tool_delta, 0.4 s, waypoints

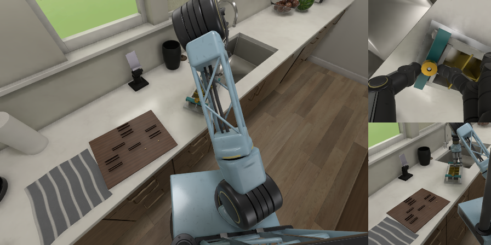R 176 661 832, -1 100 0, -8 0 -100, 27, tips 0 -27 176, 30 103 174, 0 23 178, -30 105 172. Camera 1675, 0 83 56, 100 0 0

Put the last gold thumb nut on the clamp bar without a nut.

R501500500500500427507t500497500i500507495m500504500r500501500
